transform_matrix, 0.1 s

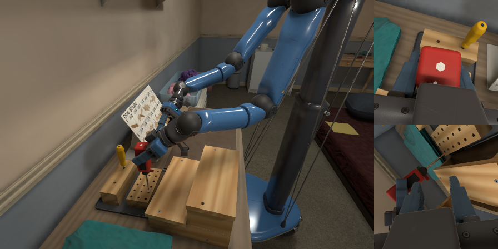R 552 307 227, 19 80 -57, -44 -45 -78, 40. L 578 500 244, 77 6 -64, 9 -100 0, 46. Base. Camera 320 968 681, 16 -84 -52, -98 -19 0
right matrix: 0.879 -0.437 0.188 0.552 -0.396 -0.452 0.800 0.307 -0.265 -0.778 -0.570 0.227; gripper: 0.040
left matrix: 0.634 0.085 0.768 0.578 0.058 -0.996 0.063 0.500 0.771 0.004 -0.637 0.244; gripper: 0.046
base: 0.000 0.000 0.000

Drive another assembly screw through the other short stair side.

right matrix: 0.880 -0.437 0.188 0.551 -0.396 -0.452 0.800 0.306 -0.264 -0.778 -0.570 0.227
left matrix: 0.634 0.085 0.769 0.577 0.057 -0.996 0.063 0.500 0.771 0.004 -0.636 0.245; gripper: 0.036
